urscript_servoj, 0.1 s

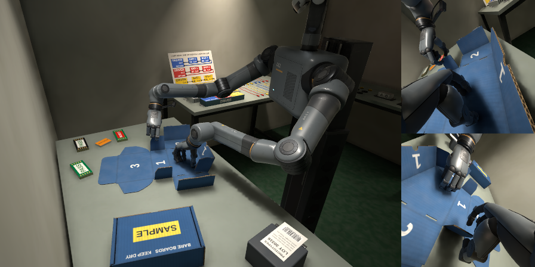R joints 43 28 -23 67 71 -75 -67, 671 -162 62, 14 0 -99, 13 99 2, 17, tips 18 23 107, 26 69 109, 6 44 75, -13 40 66. L joints 40 40 -63 102 48 -48 9, 533 -1 19, 0 0 -100, -53 85 0, 48, tips 15 -13 124, 26 -77 125, 6 -78 124, -15 -78 121. Torso joints 660. Base. Camera 664 915 644, -18 -87 -46, -98 19 3
servoj([0.7448, 0.4859, -0.4042, 1.1683, 1.2387, -1.3009, -1.1652]) # right
rq_move(210) # right
set_thumb([0.018, 0.023, 0.107]) # right
set_index([0.026, 0.069, 0.109]) # right
set_middle([0.006, 0.044, 0.075]) # right
set_ring([-0.013, 0.040, 0.066]) # right
servoj([0.6935, 0.6951, -1.1041, 1.7839, 0.8331, -0.8351, 0.1577]) # left
rq_move(127) # left
set_thumb([0.015, -0.013, 0.124]) # left
set_index([0.026, -0.077, 0.125]) # left
set_middle([0.006, -0.078, 0.124]) # left
set_ring([-0.015, -0.078, 0.121]) # left
set_torso([0.660])
set_base([0.000, 0.000, 0.0000])

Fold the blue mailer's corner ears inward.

servoj([0.8179, 0.4412, -0.4191, 0.9935, 1.2628, -1.2791, -1.2748]) # right
rq_move(222) # right
set_thumb([0.017, 0.025, 0.107]) # right
set_index([0.026, 0.064, 0.109]) # right
servoj([0.6860, 0.6872, -1.1133, 1.7564, 0.8342, -0.8191, 0.1431]) # left
rq_move(133) # left
set_thumb([0.017, -0.017, 0.124]) # left
set_middle([0.006, -0.078, 0.125]) # left
set_ring([-0.016, -0.077, 0.121]) # left
set_base([0.000, 0.000, 0.0003])
